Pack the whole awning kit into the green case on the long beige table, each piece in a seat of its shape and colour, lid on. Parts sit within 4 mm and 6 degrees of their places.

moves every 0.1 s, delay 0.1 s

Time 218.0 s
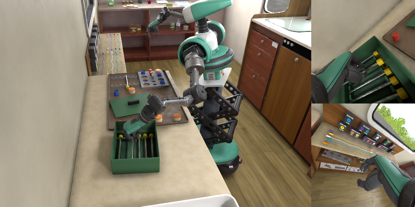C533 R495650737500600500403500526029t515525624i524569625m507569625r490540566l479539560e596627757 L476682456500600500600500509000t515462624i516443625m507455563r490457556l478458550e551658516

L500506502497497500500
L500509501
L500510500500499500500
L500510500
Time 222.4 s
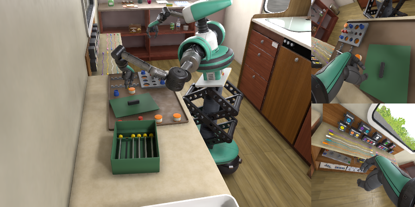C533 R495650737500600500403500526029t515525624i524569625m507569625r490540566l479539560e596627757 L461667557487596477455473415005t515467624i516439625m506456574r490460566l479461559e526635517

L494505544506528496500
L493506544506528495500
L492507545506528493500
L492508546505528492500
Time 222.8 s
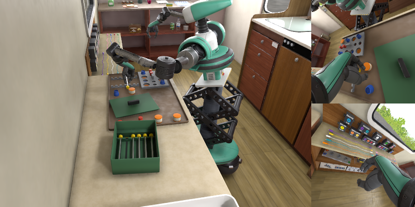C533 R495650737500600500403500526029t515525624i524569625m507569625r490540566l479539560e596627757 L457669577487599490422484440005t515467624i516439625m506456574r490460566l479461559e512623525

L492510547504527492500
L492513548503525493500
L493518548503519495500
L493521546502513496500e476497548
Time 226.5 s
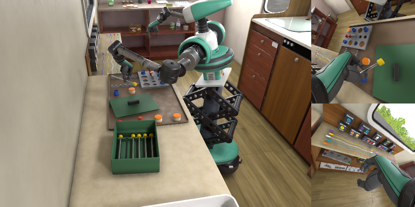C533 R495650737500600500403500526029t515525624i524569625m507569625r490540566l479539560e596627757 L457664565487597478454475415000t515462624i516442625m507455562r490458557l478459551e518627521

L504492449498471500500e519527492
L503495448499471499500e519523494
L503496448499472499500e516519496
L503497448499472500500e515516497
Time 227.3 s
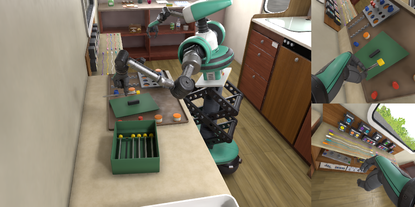C533 R495650737500600500403500526029t515525624i524569625m507569625r490540566l479539560e596626757 L462661521510596476536474411000t515462624i516442625m507455562r490458556l478458551e533646516

L503497447499471500500
L504497447501471502500
L505497446503471505500
L505497446505472507500
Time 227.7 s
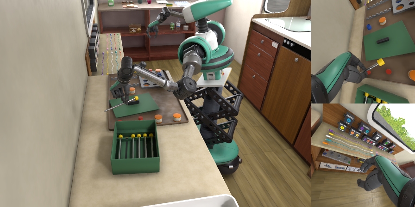C533 R495650737500600500403500526029t515525624i524569625m507569625r490540566l479539560e596626757 L464660499518597484571477434000t515462624i516442625m507455562r490458556l478458551e536647515

L505497447505472508500
L506497447504471510500
L506497447503471511500e508502499
L507501448502472512500
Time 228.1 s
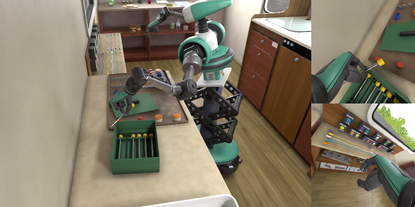C533 R494650737500600500403500526029t515525624i524569625m507569625r490540566l479539560e596627757 L467660476508600499595492470000t515462624i516442625m507455562r490458556l478458551e538649515

L506507451501473513500
L504518461500479511500
L503527474499486507500
L501533486498493503500
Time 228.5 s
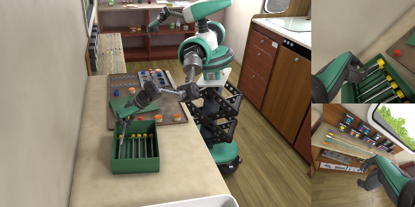C533 R495650737500600500403500526029t515525624i524569625m507569625r490540566l479539560e596627757 L469666458492600501600508504000t515462624i516442625m507455562r490458556l478458551e541653515

L500534494498497502500
L500530498
L500523500
L500512500
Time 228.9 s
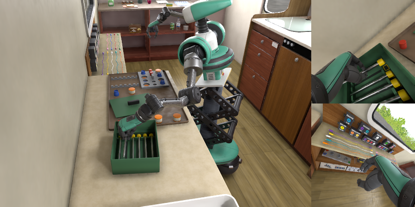C533 R495650737500600500403500526029t515525624i524569625m507569625r490540566l479539560e596627757 L469680456489599499599511509000t515462624i516442625m507455562r490458556l478458551e545660518

hold
hold
hold
hold
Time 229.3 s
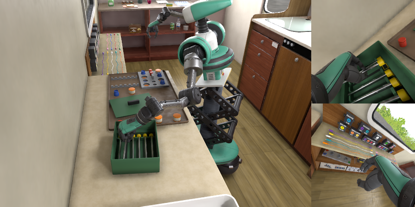C533 R495650737500600500403500526029t515525624i524569625m507569625r490540566l479539560e596627757 L469682456489599499599511509000t515462624i516442625m507455562r490458556l478458551e545662518

L501502500500497500500
L501506500500494500500
L501510500
L500510500
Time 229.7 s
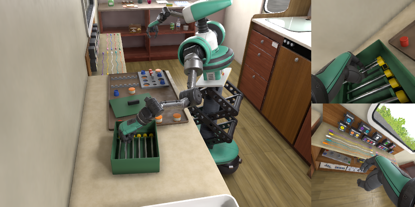C533 R495650737500600500403500526029t515525624i524569625m507569625r490540566l479539560e596627757 L469684456489599498598511514000t515462624i516442625m507455562r490458556l478458551e546663519

L500510500
L500509500
L501507500
L501505500t501495498i500505498r500499500
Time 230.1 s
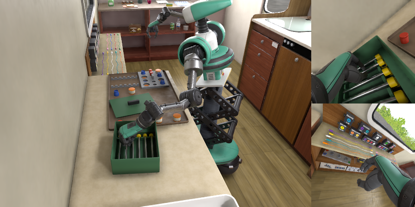C533 R495650737500600500403500526029t515525624i524569625m507569625r490540566l479539560e596627757 L469689456489599498598511514000t515462624i516442625m507455562r490458556l478458551e546665520

L500503500t500498500i500502500r500499500
Lt500501500i500499500r500501500
Lt500501500i500499500r500501500
L500498500t500502500i500498500
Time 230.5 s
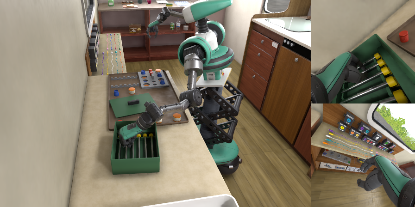C533 R495650737500600500403500526029t515525624i524569625m507569625r490540566l479539560e596627757 L469690456489599498598511514000t515463624i516441625m507455562r490458556l478458551e547666520

L500496500
L501495500t501503500m500500502r500500502l500501501
Lm500500504r500500504l501502503
Lt500502500m500503506r500501503l501502505
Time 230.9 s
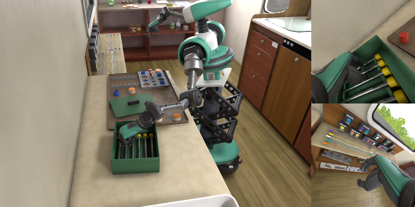C533 R495650737500600500403500526029t515525624i524569625m507569625r490540566l479539560e596627757 L469688456489599498598511514003t515466624i516439625m507455563r490458557l478459552e547666520

Lm500501505r500501506
Lt500501500m500500502
L500498500m500501504r500501505l500500502
L501490500r500500502
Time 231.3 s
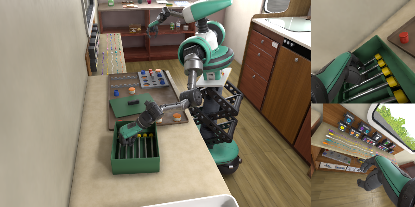C533 R495650737500600500403500526029t515525624i524569625m507569625r490540566l479539560e596627757 L469688456489599498598511514004t515467624i516439625m507456569r490459564l479461556e547665520

L502480500m500501503r500500502l500500502
L501468501m499500502
L500458503m499499502l501500502
L499454511500499499500
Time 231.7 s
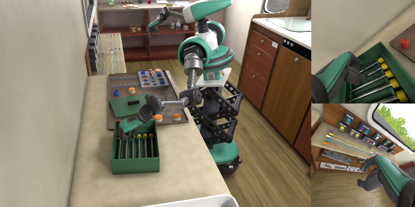C533 R495650737500600500403500526029t515525624i524569625m507569625r490540566l479539560e596627757 L470678456489599498598511514004t515467624i516439625m506458573r490460566l478461558e546663519

L499455521m500499501e500490495
L500464534501499498500e506499499
L501475544501498498500e509507502
L501483549501498498500
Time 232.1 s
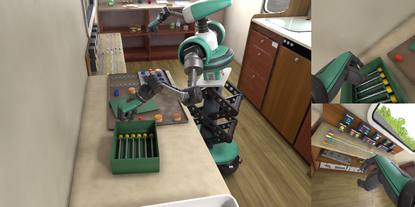C533 R495650737500600500403500526029t515525624i524569625m507569625r490540566l479539560e596627757 L469661467491600498598509516004t515467624i516439625m506457574r490460566l479461559e546659517

L501487552501498497500
L501489552501498497500
L501489552501498498500
L501488552502498498500
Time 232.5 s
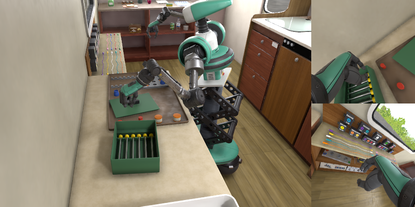C533 R495650737500600500403500526029t515525624i524569625m507569625r490540566l479539560e596626757 L469654489494600498598506520004t515467624i516439625m506457574r490460566l479461559e550664519

L501488552502498497500
L501488552501498497500e498495497
L501488552501498498500e504485492
L501489552502498498500e506478489
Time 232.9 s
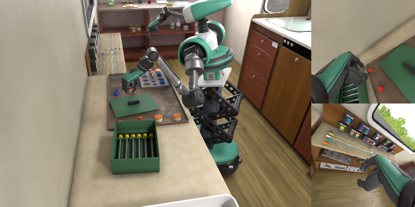C533 R495650737500600500403500526029t515525624i524569625m507569625r490540566l479539560e596627757 L470649511497600498597503523004t515467624i516439625m506457574r490460566l479461560e549664519

L501489549502498497500e499479490
L501492538e493483494
L500494525501499499500e497486495
L500497512e500491497
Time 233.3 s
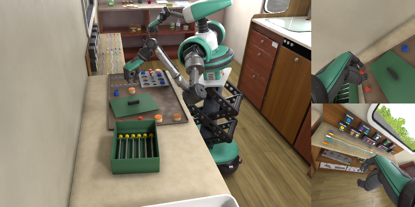C533 R495650737500600500403500526029t515525624i524569625m507569625r490540566l479539560e596627757 L470645530499600499597501526004t515467624i516439625m506457574r490460566l479461560e550656515

hold
hold
hold
B500501501
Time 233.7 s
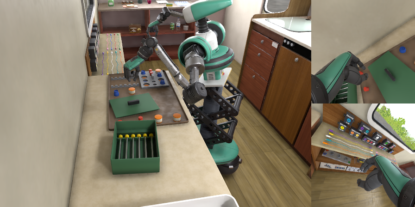C533 R495650737500600500403500526029t515525624i524569625m507569625r490540566l479539560e596626757 L470644532500600500596500526004t515467624i516439625m506457574r490460566l479461560e550654514

B498505505
B496510511
B493516518
B491522524
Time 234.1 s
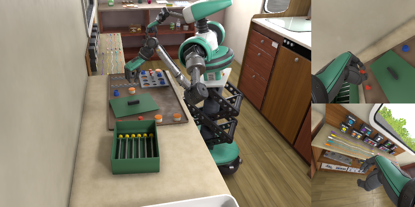C533 R492650732500600500403500524029t515525624i524569625m507569625r490540566l479539560e594626755 L472644526500600500596500529004t515467624i516439625m506457574r490460566l479461560e551654512

B489526529
B487530533
B485535538
B483539543
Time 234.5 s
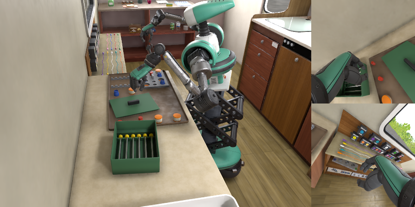C533 R482650709500600500401500514029t515525624i524569625m507569625r490540566l479539560e582626742 L481644502500600500593500537004t515467624i516439625m506457574r490460566l479461560e561654496

B481541547
B480544550
B479546552
B478548554
